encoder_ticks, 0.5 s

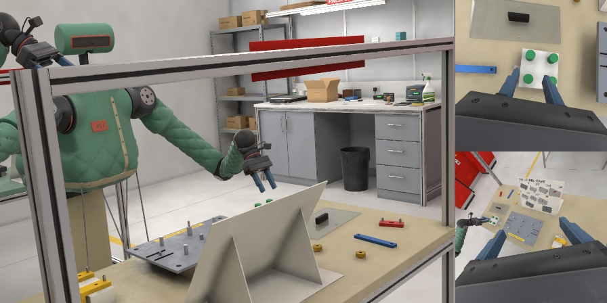R joints 38 68 13 125 -85 95 21, 577 -469 593, 65 39 -65, 41 -90 -13, 110. L joints 18 43 -22 127 -142 86 26, 692 271 117, 54 -15 -82, -27 -96 0, 48. Torso joints 756. Base. Camera 1702 -1301 616, -59 78 -18, 80 59 -8
2486,2824,2196,3467,1081,3128,2286,110,2255,2541,1803,3493,433,3026,2341,48,756,0,0,2048

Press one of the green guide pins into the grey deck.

2486,2825,2196,3467,1081,3127,2286,110,2238,2540,1797,3480,419,3001,2335,48,756,0,0,2048
